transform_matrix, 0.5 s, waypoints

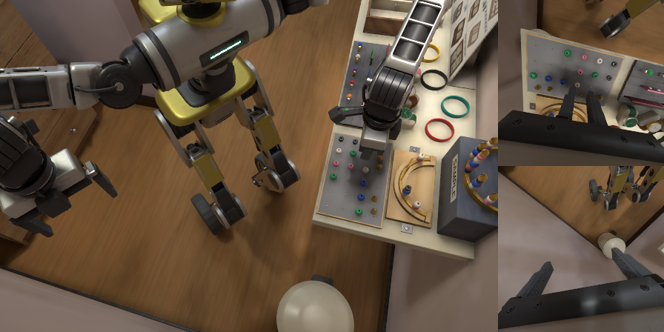R 252 -392 272, 0 0 -100, 0 100 0, 110. L 401 167 97, 0 0 -100, -63 78 0, 21. Base. Camera 627 -238 812, -43 20 -88, 56 82 -9
right matrix: -1.000 0.000 -0.001 0.252 0.000 1.000 0.000 -0.392 0.001 0.000 -1.000 0.272; gripper: 0.110
left matrix: -0.780 -0.626 0.003 0.401 -0.626 0.780 0.002 0.167 -0.004 -0.001 -1.000 0.097; gripper: 0.021
base: 0.000 0.000 0.000

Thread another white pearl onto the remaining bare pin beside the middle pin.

right matrix: -1.000 0.000 0.000 0.252 0.000 1.000 0.000 -0.392 0.000 0.000 -1.000 0.272
left matrix: -0.780 -0.626 0.000 0.337 -0.626 0.780 -0.001 0.155 0.000 -0.001 -1.000 0.036
